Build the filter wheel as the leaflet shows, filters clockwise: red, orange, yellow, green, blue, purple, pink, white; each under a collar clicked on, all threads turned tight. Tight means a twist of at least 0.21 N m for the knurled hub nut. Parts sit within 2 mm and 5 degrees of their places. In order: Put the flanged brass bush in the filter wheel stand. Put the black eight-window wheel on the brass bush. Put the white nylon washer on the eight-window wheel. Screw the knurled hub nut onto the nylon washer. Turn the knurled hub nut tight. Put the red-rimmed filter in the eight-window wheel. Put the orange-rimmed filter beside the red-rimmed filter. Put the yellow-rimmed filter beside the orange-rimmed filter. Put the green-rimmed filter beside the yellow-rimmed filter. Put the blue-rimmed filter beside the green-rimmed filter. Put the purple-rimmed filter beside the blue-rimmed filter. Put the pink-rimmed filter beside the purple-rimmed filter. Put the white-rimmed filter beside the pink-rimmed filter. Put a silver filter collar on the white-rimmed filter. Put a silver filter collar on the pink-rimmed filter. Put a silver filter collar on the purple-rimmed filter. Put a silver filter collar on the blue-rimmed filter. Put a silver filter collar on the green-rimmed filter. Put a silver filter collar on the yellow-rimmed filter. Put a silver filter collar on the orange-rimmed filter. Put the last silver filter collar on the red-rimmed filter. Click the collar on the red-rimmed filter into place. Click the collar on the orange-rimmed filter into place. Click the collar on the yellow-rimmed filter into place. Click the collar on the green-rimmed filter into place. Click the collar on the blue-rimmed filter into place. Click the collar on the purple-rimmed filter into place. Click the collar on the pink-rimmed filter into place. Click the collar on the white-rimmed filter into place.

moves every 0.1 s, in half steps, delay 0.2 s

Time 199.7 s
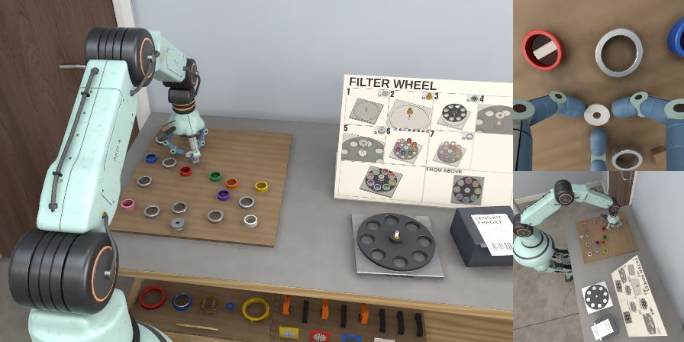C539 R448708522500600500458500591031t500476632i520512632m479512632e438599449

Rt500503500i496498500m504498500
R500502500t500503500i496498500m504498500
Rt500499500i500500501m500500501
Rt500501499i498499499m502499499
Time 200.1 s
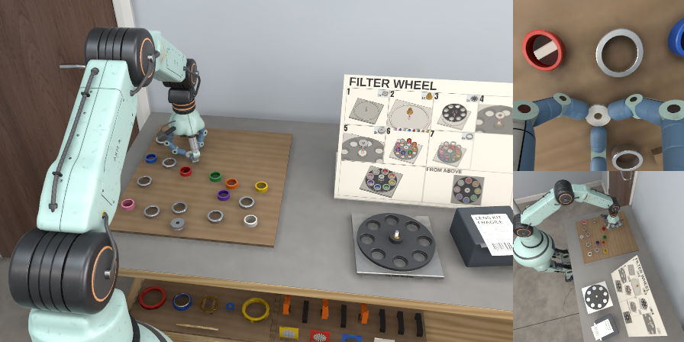C539 R448708522500600500458500591023t500480633i517509632m483510632e438599449

Rt500502498i496498497m504498497
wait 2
R500494500
R500486500
R500478500
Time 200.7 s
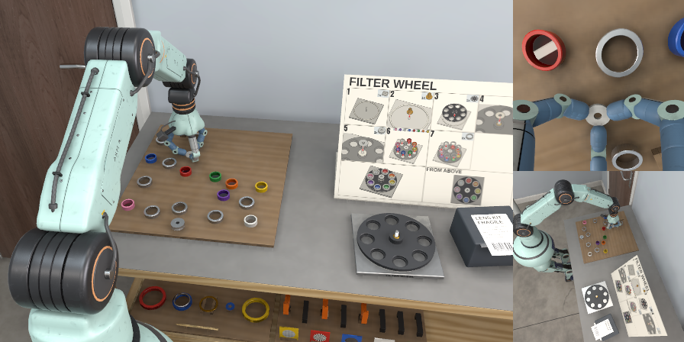C539 R448708522500600500458500591022t500480632i516509632m484510632e438599449

R501472499
R504456496
R515442489
R541450473
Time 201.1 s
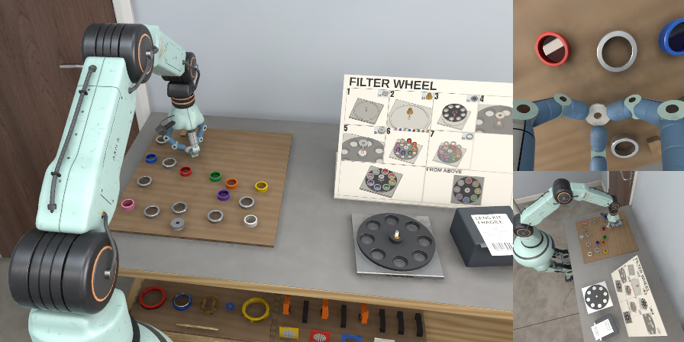C539 R448702522500600500458500591022t500480632i516509632m484510632e438596448

R568464456
R584482446
R587492444
R586498442
